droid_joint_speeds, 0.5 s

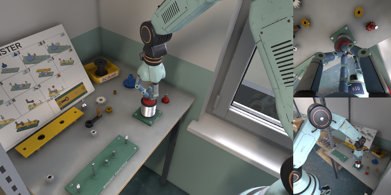R joints 3 30 100 1 42 133, 492 -27 114, 1 0 -100, -73 -68 -1, 9, tips 0 -7 143, 20 -6 145, -2 8 143. Torso joints 276. Base. Camera 24 407 660, 56 -51 -66, -62 -78 7

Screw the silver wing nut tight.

[-0.01, -0.05, 0.01, 0.00, 0.04, -0.71, 0.24, 0.000, -0.104, 0.006, 0.100, 0.065, 0.017, -0.099, 0.053, 0.012, 0.000, 0.000, -0.001, -0.002]
